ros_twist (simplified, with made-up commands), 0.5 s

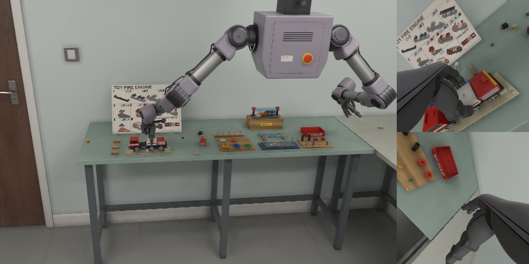R 321 -551 192, -23 -61 -76, 95 2 -30, 96, tips 15 -12 123, 26 105 124, 5 106 125, -16 106 122, -40 102 103. L 347 588 68, -1 0 -100, -100 2 1, 44, tips 15 -15 124, 23 -74 125, 5 -74 125, -12 -43 55, -28 -40 51. Base. Camera -1591 606 934, 91 -13 -39, -13 -99 2

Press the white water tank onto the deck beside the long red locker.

right_twist: {linear: {x: 0.000, y: 0.000, z: 0.000}, angular: {x: 0.00, y: 0.00, z: 0.00}}
right_gripper: {position: 0.096}
right_thumb: {thumb_x: 0.000, thumb_y: 0.000, thumb_z: 0.000}
right_index: {index_x: 0.000, index_y: 0.000, index_z: 0.000}
right_middle: {middle_x: 0.000, middle_y: 0.000, middle_z: 0.000}
right_ring: {ring_x: 0.000, ring_y: 0.000, ring_z: 0.000}
right_little: {little_x: 0.000, little_y: 0.000, little_z: 0.000}
left_twist: {linear: {x: 0.000, y: 0.001, z: -0.007}, angular: {x: 0.00, y: 0.00, z: 0.00}}
left_gripper: {position: 0.049}
left_thumb: {thumb_x: -0.004, thumb_y: 0.056, thumb_z: 0.010}
left_index: {index_x: 0.002, index_y: -0.030, index_z: 0.004}
left_middle: {middle_x: 0.000, middle_y: -0.031, middle_z: 0.008}
left_ring: {ring_x: 0.000, ring_y: 0.000, ring_z: 0.000}
left_little: {little_x: 0.000, little_y: 0.000, little_z: 0.000}
cmd_vel: {linear: {x: 0.000, y: 0.000}, angular: {z: 0.000}}
